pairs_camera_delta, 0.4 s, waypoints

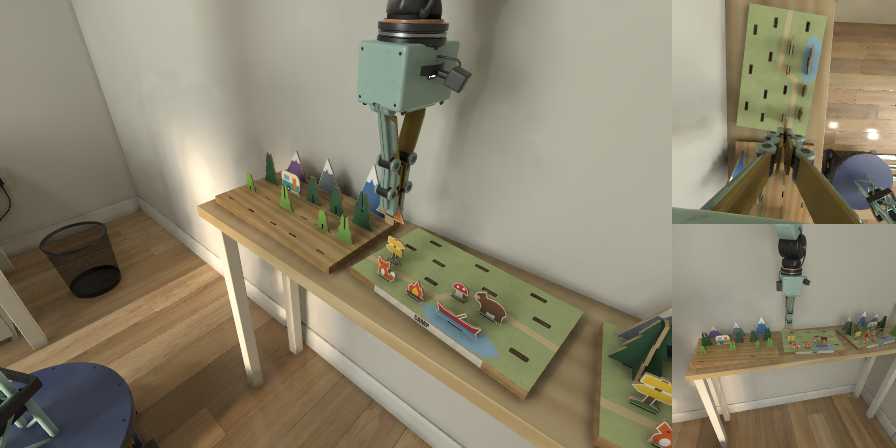R 95 -40 579, -1 84 54, -74 36 -57, 2. Camera 1184, 0 -84 -54

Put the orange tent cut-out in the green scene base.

position x=+65 y=+55 z=-35 rotation rx=-0.2 ry=+0.8 rz=-0.3 grip=-2
